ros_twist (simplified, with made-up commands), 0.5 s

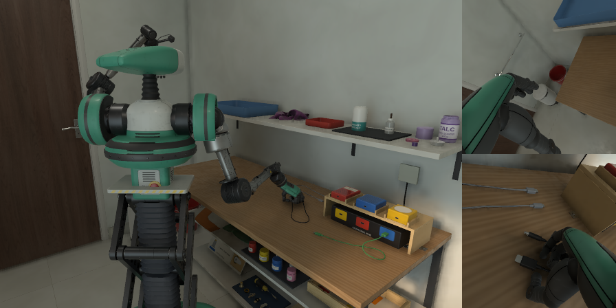R 312 -599 -3, 22 -4 -97, -22 -97 -1, 14, tips 18 26 106, 17 67 108, 7 43 74, -10 40 66, -21 39 60. L 485 77 625, 0 0 -100, -100 0 0, 96, tips 15 12 123, 21 -106 124, 4 -106 125, -13 -107 122, -28 -104 102. Base. Camera -1097 -319 636, 97 2 -26, 2 -100 -1

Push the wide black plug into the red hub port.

right_twist: {linear: {x: 0.000, y: 0.001, z: -0.005}, angular: {x: 0.00, y: 0.00, z: -0.02}}
right_gripper: {position: 0.013}
right_thumb: {thumb_x: 0.000, thumb_y: 0.002, thumb_z: -0.002}
right_index: {index_x: 0.000, index_y: -0.002, index_z: 0.000}
right_middle: {middle_x: 0.000, middle_y: 0.000, middle_z: 0.000}
right_ring: {ring_x: 0.000, ring_y: 0.000, ring_z: 0.000}
right_little: {little_x: 0.000, little_y: 0.000, little_z: 0.000}
left_twist: {linear: {x: 0.000, y: 0.000, z: 0.000}, angular: {x: 0.00, y: 0.00, z: 0.00}}
left_gripper: {position: 0.096}
left_thumb: {thumb_x: 0.000, thumb_y: 0.000, thumb_z: 0.000}
left_index: {index_x: 0.000, index_y: 0.000, index_z: 0.000}
left_middle: {middle_x: 0.000, middle_y: 0.000, middle_z: 0.000}
left_ring: {ring_x: 0.000, ring_y: 0.000, ring_z: 0.000}
left_little: {little_x: 0.000, little_y: 0.000, little_z: 0.000}
cmd_vel: {linear: {x: 0.000, y: 0.000}, angular: {z: 0.000}}
